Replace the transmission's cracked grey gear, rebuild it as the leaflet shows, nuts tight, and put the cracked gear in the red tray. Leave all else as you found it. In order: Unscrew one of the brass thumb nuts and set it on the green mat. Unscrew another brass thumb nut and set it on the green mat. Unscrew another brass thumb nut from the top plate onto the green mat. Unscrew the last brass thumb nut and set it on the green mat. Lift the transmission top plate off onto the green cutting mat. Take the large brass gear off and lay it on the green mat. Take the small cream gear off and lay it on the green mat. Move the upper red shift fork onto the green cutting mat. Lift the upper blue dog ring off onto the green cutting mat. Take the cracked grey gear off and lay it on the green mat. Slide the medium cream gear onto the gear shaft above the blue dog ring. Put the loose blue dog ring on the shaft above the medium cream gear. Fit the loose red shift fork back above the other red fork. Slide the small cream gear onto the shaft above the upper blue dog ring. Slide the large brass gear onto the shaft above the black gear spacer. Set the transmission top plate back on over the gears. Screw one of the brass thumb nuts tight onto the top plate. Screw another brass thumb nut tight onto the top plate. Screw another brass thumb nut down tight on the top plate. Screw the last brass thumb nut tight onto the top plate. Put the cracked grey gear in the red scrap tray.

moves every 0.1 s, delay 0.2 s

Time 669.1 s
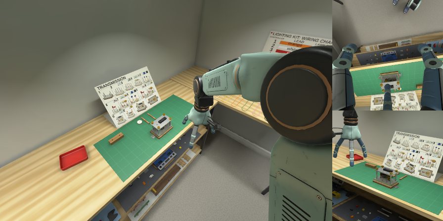C541 R534630357500600500401500489142t500418647i571541647m429541647e545524282

hold
B503500501
B512500505
B525500510
B537501515
B548501519
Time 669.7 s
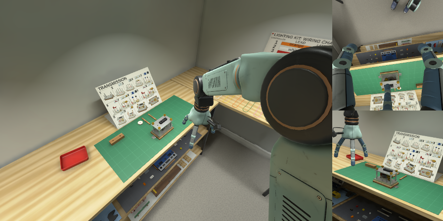C541 R534629357500600501401500489142t500418647i571541647m429541647e545524282

B555502522
B560502524
B564502525
B565502526
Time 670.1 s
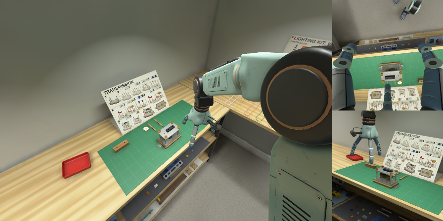C541 R534630357500600501401500489142t500418647i571541647m429541647e545524282

B562502525
B558501523
B552501521
B543501517
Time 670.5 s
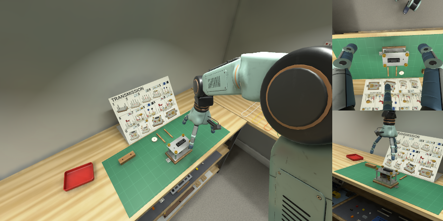C541 R534630357500600500401500489142t500418647i571541647m429541647e546524278

B532501513
B520501508
B509500504
hold
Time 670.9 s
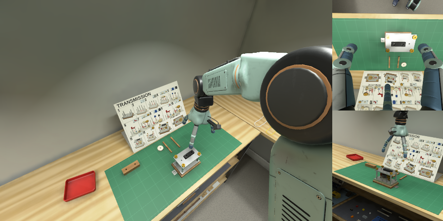C541 R534630357500600500401500489142t500418647i571541647m429541647e545524280

hold
hold
hold
hold
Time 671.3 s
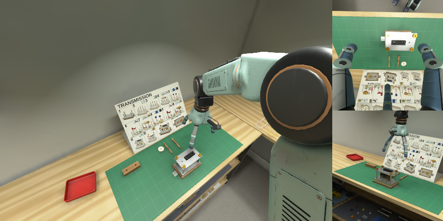C541 R534630357500600501401500489142t500418647i571541647m429541647e545524282

hold
hold
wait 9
R500504500500525500500
R500509500500549500500
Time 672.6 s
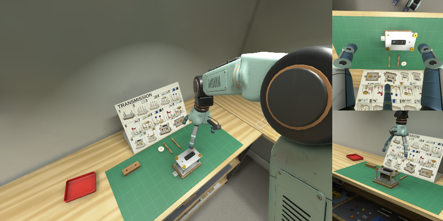C541 R534630357500600500401500489142t500418647i571541647m429541647e545524282

R500511500500557500500
R499511501500557499500t500505500i495497500m505497500
R499511501500559499500t500512500i490494500m510494500
R500510500501558500500t500511500i490494500m510494500
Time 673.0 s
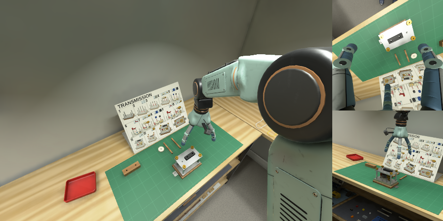C541 R534632357500600500406500535142t500418647i571541647m429541647e545525283

R500511500501559500500t500509499i491495499m509495499
R500510500501558500500t500506500i491495500m509495500
R500511501500559500500t500505500i490495500m510495500
R500510501500559500500t500506500i490494500m510494500
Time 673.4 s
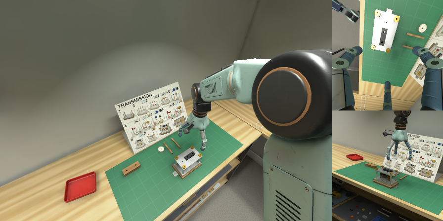C541 R534638357501600501478500598121t500431647i559534647m441534647e544526286

R500510500501558500500t500507500i490494500m510494500
R499511500501559500500t500508500i490494500m510494500
R499511500500558500500t500508500i490494499m510494499
R500511501500560500500t500508500i490494495m510494495
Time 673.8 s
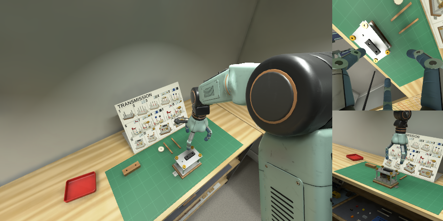C541 R533642357501600500563499578098t500439647i547527647m453527647e544528288

R500511500500559499500t500509500i490494491m510494491
R500510500501559499500t500509500i489494487m511494487
R500510500501559500500t500511495i490494491m510494491
R500510500501557500500t500512491i491495495m509495495
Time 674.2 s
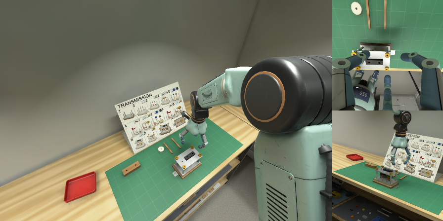C541 R533647357501600499600499502071t500449647i534520642m466520642e543530291

R500510500500558500500t500512488i491495498m509495498
R499509500501554500500t500512490i490495499m510495499
R500505500501534500500t500509495i495497500m505497500
R500501500500511500500t500507498i496497500m504497500
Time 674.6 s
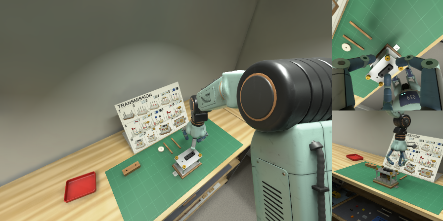C541 R533651357500600499564500423043t500464638i523513633m477513633e543532293

Rt500505500
Rt500505500i498499500m502499500
Rt500505500
Rt500503499i498499499m502499499
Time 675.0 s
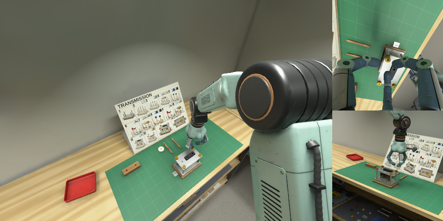C541 R533653357500600500538500408026t500474633i516509633m484509633e543532293

Rt500506497i492496495m508496495
Rt500502499i498499499m502499499
Rt500505498i495497497m505497497
Rt500501502i504502503m496502503
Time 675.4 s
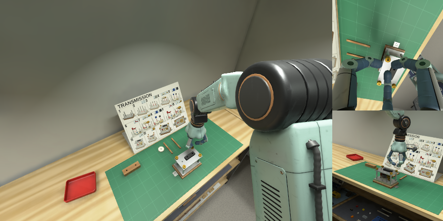C541 R533653357500600500539500408018t500480632i513508631m487508631e543532293

hold
hold
hold
hold
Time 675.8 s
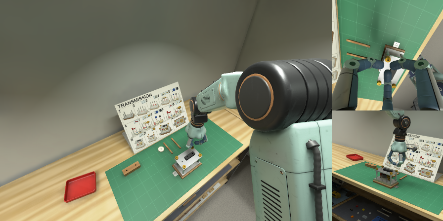C541 R533653357500600500539500408016t500483632i513507632m487508632e543532293

hold
R500508499
R500516499
R500518500
R500516500
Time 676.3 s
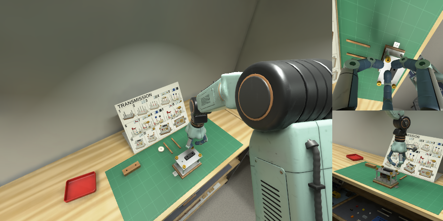C541 R533654357500600500539500408018t500482633i515508633m485508633e543533294

R500510499
hold
hold
Rt500506500i495497500m505497500
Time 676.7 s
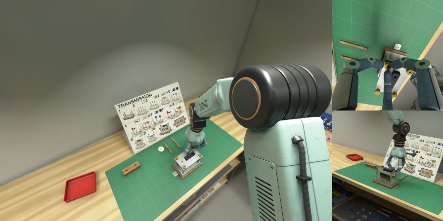C541 R533660357500600500539500408019t500482633i515508633m485509633e543536297

hold
Rt500506500
Rt500500499i499500499m505497499
Rt500502498i496498497m503498497
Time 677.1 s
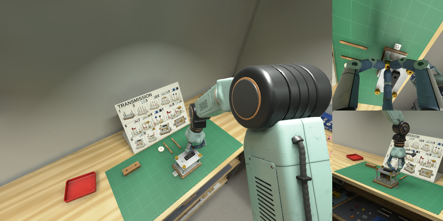C541 R533660357500600500539500408012t500486633i512507633m488507633e543535297

Rt500504497i494496496m505497496
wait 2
R500501501500475500500
R500501501500451500500
R500501500500442500500
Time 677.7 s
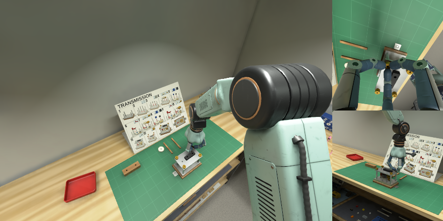C541 R533660357500600500543500410010t500487633i511507633m489506633e543535297

R500501500500439501500i496496497
R500501500500440501500
R500501500500439500500
R500501500500440500500
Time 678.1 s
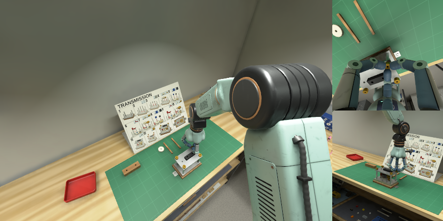C541 R533660357500600500593500463010t500487633i511507633m489506633e543535297

R500501500500440500500
R500501500500439500500
R500501500500440500500
R500501500500440500500
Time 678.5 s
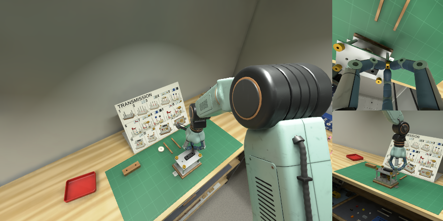C541 R533660357500600500580500559010t500487633i511507633m489506633e543535297

R500501500500440500500
R500501500500440500500
R500501500499441500500i496495497
R500501500499440500500
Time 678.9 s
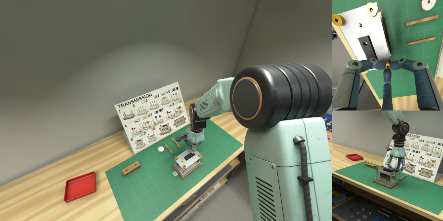C541 R533660357500600501503499600010t500487633i511507633m489506633e543535297

R500501500500441500500
R500501500500440500500
R500501500500440500500
R500501500500441500500
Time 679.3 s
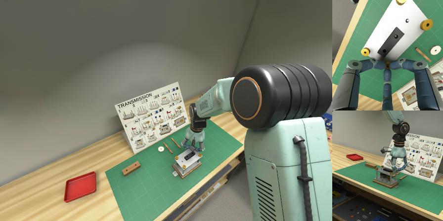C541 R533660357500600500424499564010t500487633i511507633m489506633e543535297

R500501500500440500500
R500501500500440500500
R500501500500440500500i497494497m506499497
R500501500500440500500
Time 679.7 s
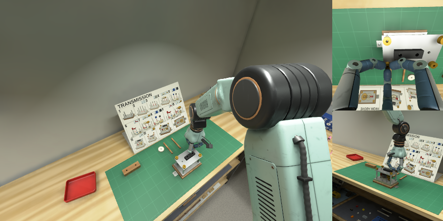C541 R533660357500600500402500481010t500487633i511507633m489506633e543535297

R500501500500440500500t500503498i497496497m504499497
R500501500500441500500t500501499i499499499m501499499
R500501500500449500500t500499500i500501500m499500500
R500500500500490500500t500496500i503502500m497501500
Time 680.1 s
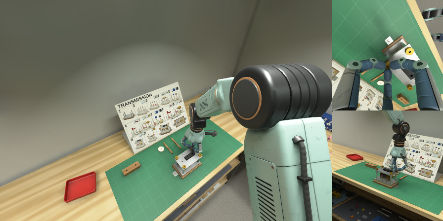C541 R533660357500600500444500417010t500487633i512507633m489506633e543535297

R500499500500535500500t500495500i504502500m496502500
R500499500500556500500m496503500
R500499500500559500500t500499500
R500500500500559500500
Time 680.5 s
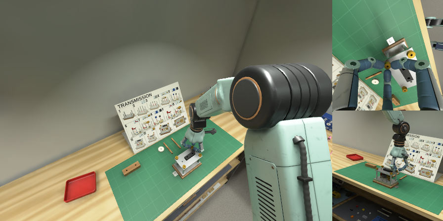C541 R533660357500600500449500414017t500483633i514509633m486507633e543535297

R500500500500560500500
R500500500500559500500
R500500500500560500500
R500500500500559500500
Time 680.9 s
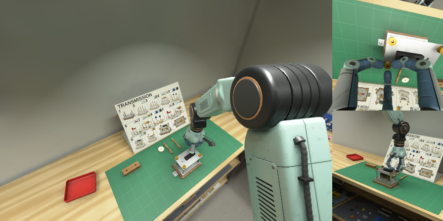C541 R533660357500600500401500487019t500482633i515509633m485509633e543535297

R500500500500560500500
R500500500500560500500
R500500500500560500500
R500500500500560500500
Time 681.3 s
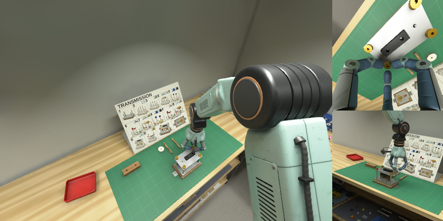C541 R533660357500600501420499560020t500483633i515509633m485509633e543535296

R500500501500560500500
R500500500500559500500
R500500500500558500500
R500500500500559500500
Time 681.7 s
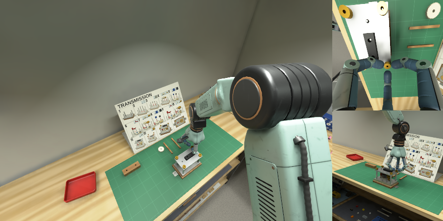C541 R533660357500600501509499600020t500483633i515509633m485509633e543535297

R500501500500560500500
R500500500500560500500
R500500500500560500500
R500500500500560500500
